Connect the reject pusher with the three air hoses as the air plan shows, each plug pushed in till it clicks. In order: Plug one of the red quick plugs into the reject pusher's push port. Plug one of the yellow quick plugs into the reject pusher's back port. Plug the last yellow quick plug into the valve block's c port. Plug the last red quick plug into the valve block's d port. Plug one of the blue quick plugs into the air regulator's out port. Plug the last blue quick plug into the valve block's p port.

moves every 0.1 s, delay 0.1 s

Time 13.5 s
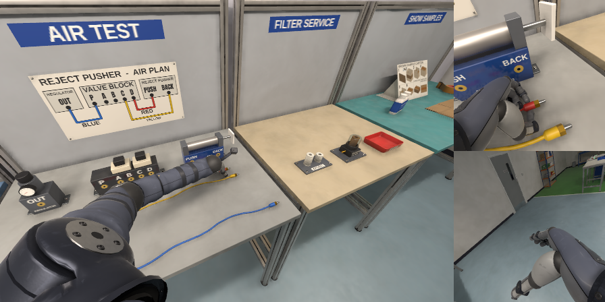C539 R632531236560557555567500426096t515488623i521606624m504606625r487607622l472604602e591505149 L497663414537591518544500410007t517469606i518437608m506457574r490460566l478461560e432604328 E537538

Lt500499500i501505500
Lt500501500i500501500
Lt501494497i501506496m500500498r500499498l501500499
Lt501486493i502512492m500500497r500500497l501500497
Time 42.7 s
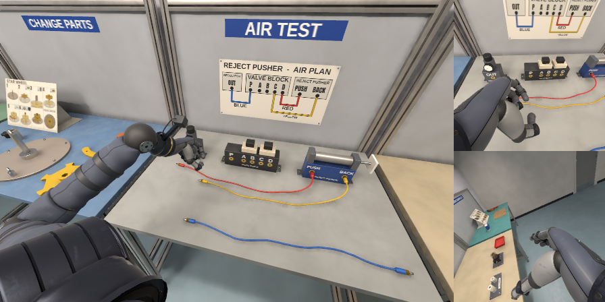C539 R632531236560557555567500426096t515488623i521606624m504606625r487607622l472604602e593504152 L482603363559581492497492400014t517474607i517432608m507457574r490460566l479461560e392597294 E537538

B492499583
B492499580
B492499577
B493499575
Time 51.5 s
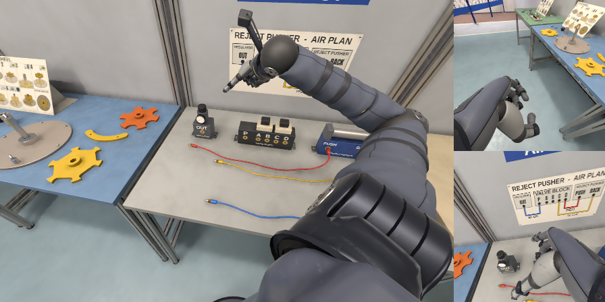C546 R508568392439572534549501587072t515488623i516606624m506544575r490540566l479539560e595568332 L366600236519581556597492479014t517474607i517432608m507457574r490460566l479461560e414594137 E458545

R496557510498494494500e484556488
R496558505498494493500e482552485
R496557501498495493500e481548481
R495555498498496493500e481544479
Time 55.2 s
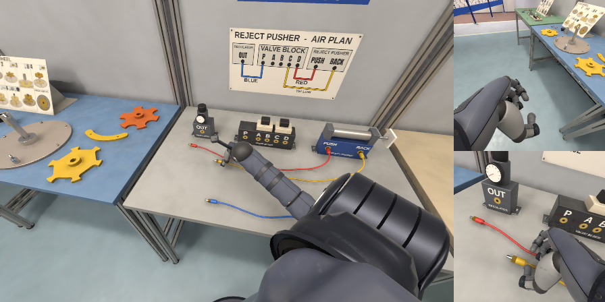C546 R497653389459591510526501597014t517526605i517566607m506543574r490540565l478539559e567626303 L366600236519581556597492479014t517474607i517432608m507457574r490460566l479461560e414594138 E458545

R492511501t500499501l500500501
R495510501
R497508501
R498507500
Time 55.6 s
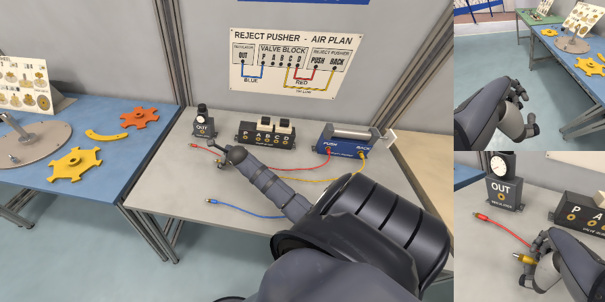C546 R494658389459591511526500597014t517526606i518567608m506543575r490540566l479539560e564627302 L366600236519581556597492479014t517474607i517432608m507457574r490460566l479461560e414594138 E458545

R499506500
R499504500
hold
Ri499501500
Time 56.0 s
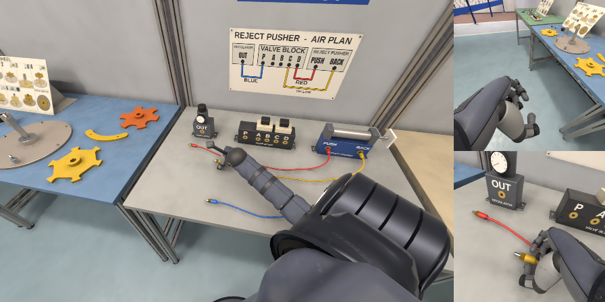C545 R493660390459591512526499597014t517526606i518567607m506543575r490540566l478539560e563627302 L366600236519581556597492479014t517474607i517432608m507457574r490460566l479461560e414594138 E458545

hold
hold
R500504499t500505500i500496501
hold
R500505499
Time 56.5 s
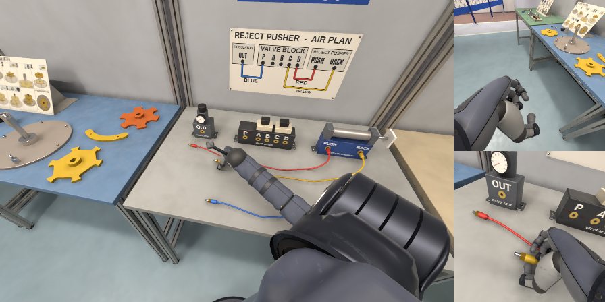C545 R493660390459590512526499597012t517528606i517566608m506543575r490540566l478539560e563627302 L366600236519581556597492479014t517474607i517432608m507457574r490460566l479461560e414594138 E458545

R499505499
Rt500501500i500500499
Rt500501500
Rt500502500
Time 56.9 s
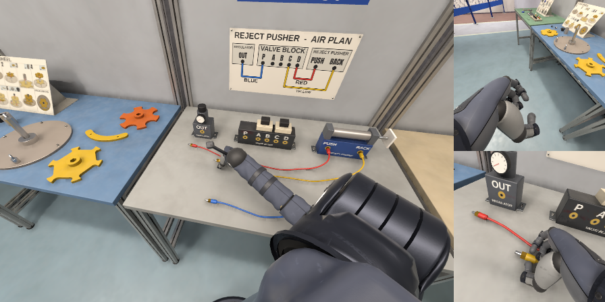C545 R493660390459590512526499597008t517532606i517566607m506543575r490540566l478539560e563627302 L366600236519581556597492479014t517474607i517432608m507457574r490460566l479461560e414594138 E458545

Rt500503500i500501501
hold
hold
R500501501500500500500
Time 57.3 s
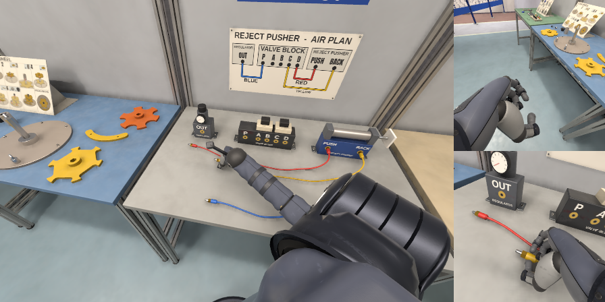C545 R493660390459590512526499597006t517534606i518566607m506543575r490540566l478539560e563627302 L366600236519581556597492479014t517474607i517432608m507457574r490460566l479461560e413594138 E458545

Rt500498500
Rt500499499i500498499m500500498r500500498l501500499
Rm500500497r500500497l501500497
Ri500498500m500500497
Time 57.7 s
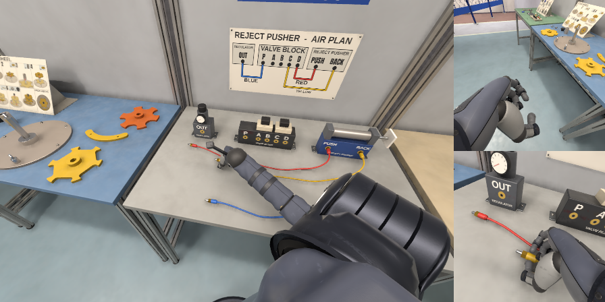C546 R493660390459590513526498597007t517533606i518566607m506543574r490540565l479539559e563627302 L366600236519581556597492479014t517474607i517432608m507457574r490460566l479461560e414594138 E458545

R500500500500500500500m500500497r500500497l500500497
Rm500500497
Rt500501500i500499500r500501498l500501498
Rm500500498
hold
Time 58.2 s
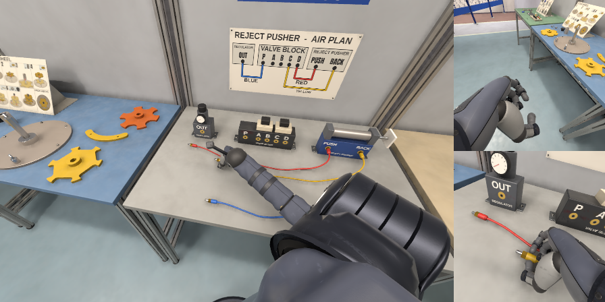C546 R493660390459590513526498597005t517534605i518564607m506544569r491541561l479540555e563627302 L366600236519581556597492479014t517474607i517432608m507457574r490460566l479461560e414594138 E458545

Rt500498501i500501500m500500501r499500501l500500501
Rt500495501i500502500m500500504r500500502
Rt500493501i500503501m500500506r500501503l500500502
Rt500494500r500500502
Ri499503501r500500502l500500502
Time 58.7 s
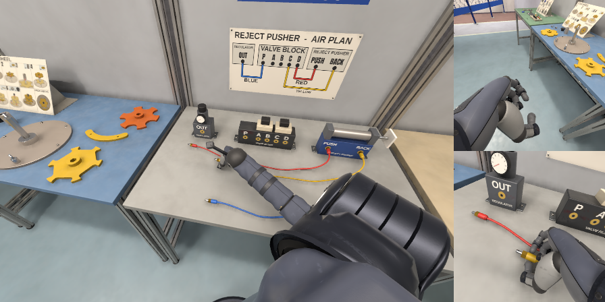C546 R493660390459590513526498597010t517530606i518566607m506543572r490541563l479540556e563627302 L366600236519581556597492479014t517474607i517432608m507457574r490460566l479461560e414594138 E458545

hold
Rr500500502
Rr500499501l500499501
R500500499499500500500
R500499498498500500500
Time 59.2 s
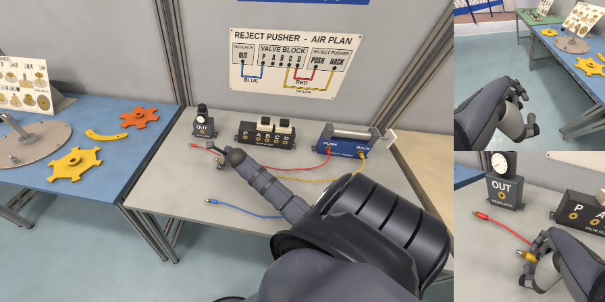C546 R493660390459590513526498597014t517526606i517568608m506543574r490541566l478540558e563627302 L366600236519581556597492479014t517474607i517432608m507457574r490460566l479461560e414594138 E458545

R502494498l501500501
R505489498
R508487498499500500500i500499500
R509487497
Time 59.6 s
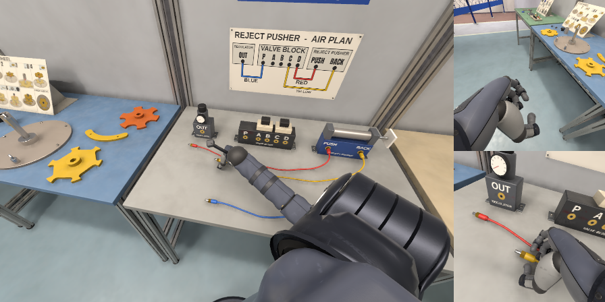C546 R494657389459591511526500597015t517526606i517569608m506543574r490540566l479539559e564627302 L366600236519581556597492479014t517474607i517432608m507457574r490460566l479461560e414594137 E458545

R508491497
R506495498
hold
R501499500
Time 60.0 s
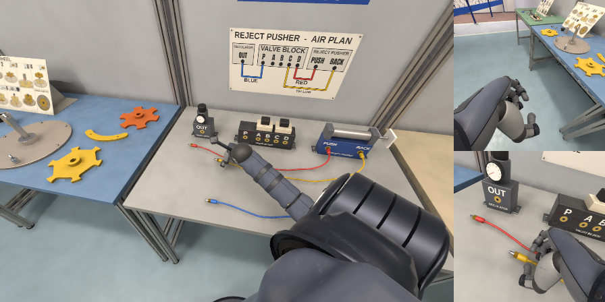C546 R498653388459591511526500597014t517526606i517568608m506543574r490540566l479539560e567626302 L366600236519581556597492479014t517474607i517432608m507457574r490460566l479461560e414594138 E458545

hold
hold
R498503502499501500500
R495506504500503501500
R492509505500504501500
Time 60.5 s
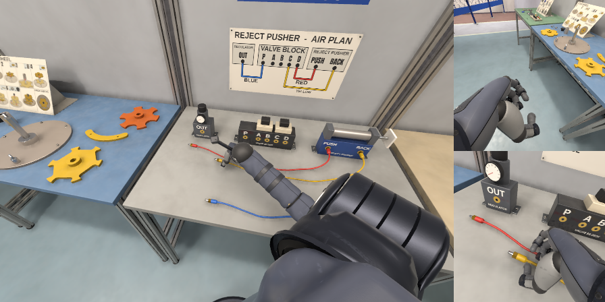C546 R498654388460591510527501596014t517526606i517568608m506543574r490540566l479539560e566626302 L366600236519581556597492479014t517474607i517432608m507457574r490460566l479461560e414594138 E458545

R492511505500504500500
R494511504
R496511502500501500500
R498508501
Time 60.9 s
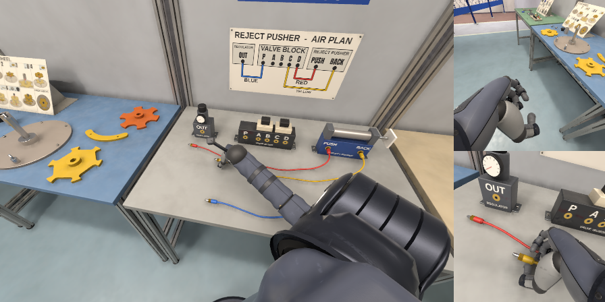C546 R495658390459591512531501595014t517526606i517568608m506543574r490540566l479539560e562628302 L366600236519581556597492479014t517474607i517432608m507457574r490460566l479461560e414594137 E458545

R499505500
R499504500500500500500
R499504500
hold
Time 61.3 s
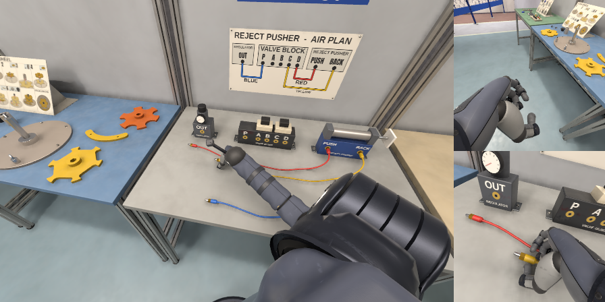C545 R494660391459590513532500595014t517526606i517568607m506543574r490540566l479539560e560628302 L366600236519581556597492479014t517474607i517432608m507457574r490460566l479461560e413594138 E458545

Ri500500501
Rt500504500i500497501
R499505499i500496501
R499506499t500504500
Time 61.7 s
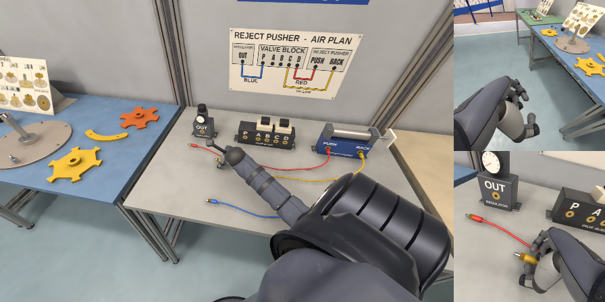C545 R494660391460590514532500595012t517528606i517567607m506543574r490540566l479539560e560628302 L366600236519581556597492479014t517474607i517432608m507457574r490460566l479461560e413594138 E458545

Rt500503500i500495500
Ri500501500
Rt500502500i500501500
Rt500502500
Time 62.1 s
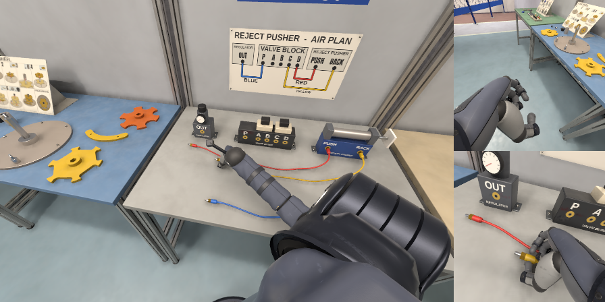C545 R494660391459590514532500595007t517532606i518565606m506543574r490540566l479539560e560628302 L366600236519581556597492479014t517474607i517432608m507457574r490460566l479461560e414594138 E458545

Rt500502500
Rt500502500
Rt500502500i499501501
Rt500502500
hold
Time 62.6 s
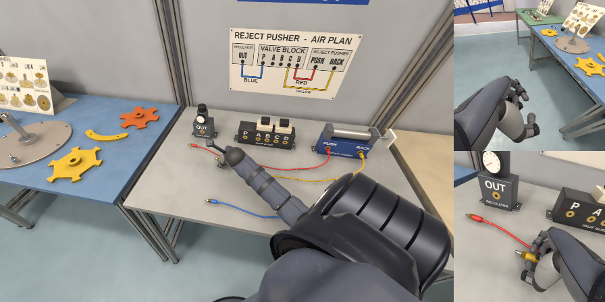C545 R494660391460590514532500595005t517534606i518565606m506543574r490540566l479539560e560628302 L366600236519581556597492479014t517474607i517432608m507457574r490460566l479461560e413594138 E458545

hold
R500501501500500500500t500497500
Rt500499499i500499500m500500498r500501498l500500498
Ri500499500m500500497r500500497
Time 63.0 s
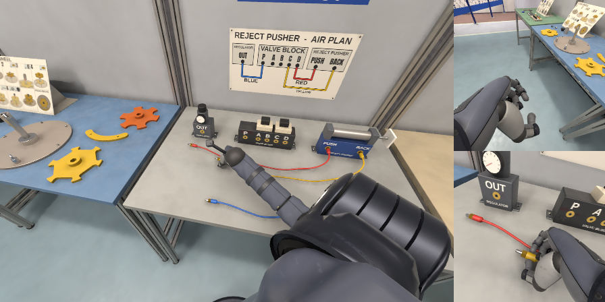C545 R494660391460590514532499595005t517535606i518565607m506543574r490540566l479539560e560628302 L366600236519581556597492479014t517474607i517432608m507457574r490460566l479461560e414594138 E458545

Rm500500497l500500497
Rm500500497r500500497
R500500500500500500500m500500497l500500498
Rl500501498
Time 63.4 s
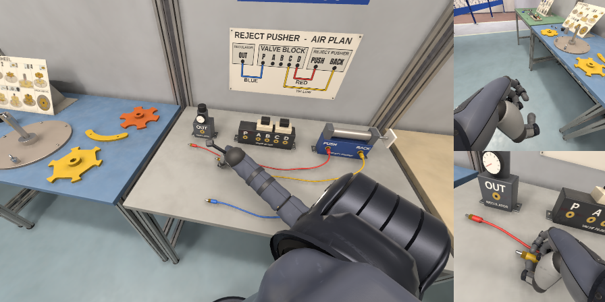C546 R494660391460590514532499595005t517534605i518565606m506544570r490540562l479539557e560628301 L366600236519581556597492479014t517474607i517432608m507457574r490460566l479461560e414594138 E458545

Rr499501499
Rm500500499
hold
Rt500498501m500500501r500500501l500499501
Rt500495501i500502501m500500504r500500502l501499503
Rt500492501i500503501m500500506l500499504
Rr500500502l501499503
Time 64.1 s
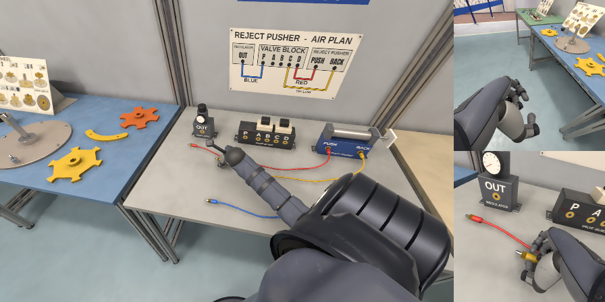C546 R494660391460590514532499595006t517533606i518565606m506543570r490541562l478540556e560628301 L366600236519581556597492479014t517474607i517432608m507457574r490460566l479461560e414594138 E458545

Ri499503501r500500502l500500502
Rr500500502
Ri499502501r500500502
Ri499502502
R500501499499500500500
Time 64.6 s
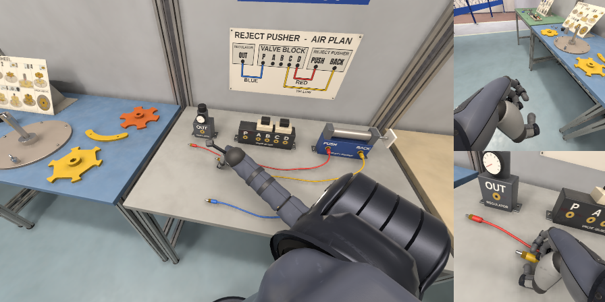C546 R494660391460590514532499595014t518526606i517567607m506543574r490541565l478539560e560628301 L366600236519581556597492479014t517474607i517432608m507457574r490460566l479461560e414594138 E458545

R500501499498500500500
R502496498
R505491498
R507488497
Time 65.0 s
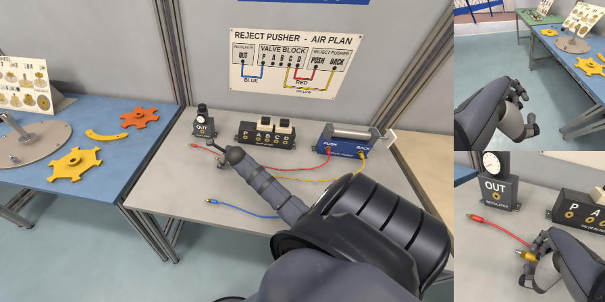C546 R495658390460591513532501595015t518526606i517569609m506544574r490541566l478539560e561628301 L366600236519581556597492479014t517474607i517432608m507457574r490460566l479461560e414594137 E458545

R508487497i500499499
R508490497
R507494498
R504498499499500500500
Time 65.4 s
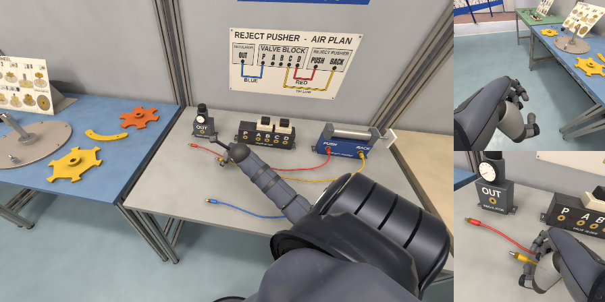C546 R498654389460591513532501595015t518526606i517568608m506544574r490541566l478539560e564627301 L366600236519581556597492479014t517474607i517432608m507457574r490460566l479461560e414594138 E458545

hold
hold
hold
R495500502501501500500
